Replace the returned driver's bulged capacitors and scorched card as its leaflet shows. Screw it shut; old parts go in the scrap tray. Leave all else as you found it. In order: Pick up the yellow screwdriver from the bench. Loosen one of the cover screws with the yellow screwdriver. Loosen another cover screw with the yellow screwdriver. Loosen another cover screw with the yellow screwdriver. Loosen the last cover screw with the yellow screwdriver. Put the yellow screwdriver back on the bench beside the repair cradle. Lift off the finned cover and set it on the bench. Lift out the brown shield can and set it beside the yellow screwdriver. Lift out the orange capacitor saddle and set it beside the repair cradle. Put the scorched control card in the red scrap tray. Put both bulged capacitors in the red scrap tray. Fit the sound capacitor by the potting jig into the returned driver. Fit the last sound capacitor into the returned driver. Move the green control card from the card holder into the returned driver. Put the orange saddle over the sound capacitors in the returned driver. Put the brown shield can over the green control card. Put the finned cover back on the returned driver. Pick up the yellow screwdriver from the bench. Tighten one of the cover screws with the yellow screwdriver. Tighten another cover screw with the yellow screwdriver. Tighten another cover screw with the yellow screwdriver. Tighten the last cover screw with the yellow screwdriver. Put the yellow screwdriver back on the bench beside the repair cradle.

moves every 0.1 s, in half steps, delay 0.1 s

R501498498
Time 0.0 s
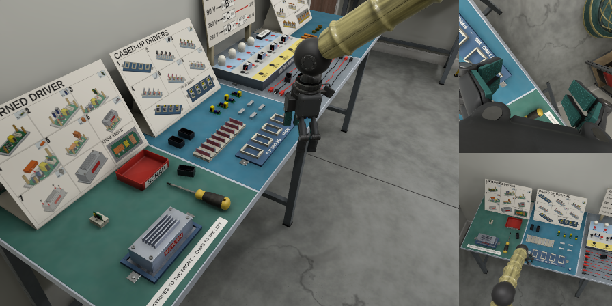C539 R545639447500600501516501401112e628504407

R501494498
R500482500e500484500
R500466500e499468502
R501452498e500456500
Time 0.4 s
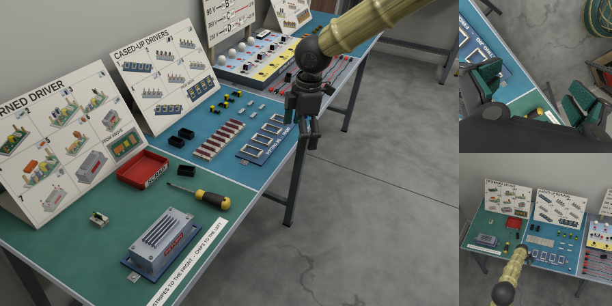C539 R545636447500600501516501401112e628503407

R501448498e504454498
R501450498e504456498
R501456498e501458498
R500458500e500460500
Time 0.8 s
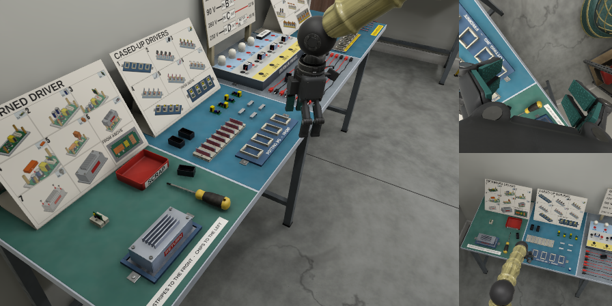C539 R545626447500600501516501401112e629493406

R500462500e499460502
R501460498e499460502
R501460498e500460500
R499466497e497464501
